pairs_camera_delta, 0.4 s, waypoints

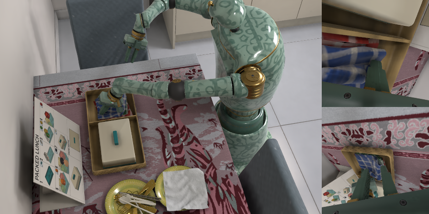R -159 -240 2049, -34 87 37, 88 15 46, 22. L -291 25 2004, -52 60 60, -83 -20 -52, 0. Base. Camera 1629, -1 -61 -79

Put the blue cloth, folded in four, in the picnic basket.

L: position x=+2 y=+7 z=-5 | base forward=+0 left=+0 turn_left=+0.0
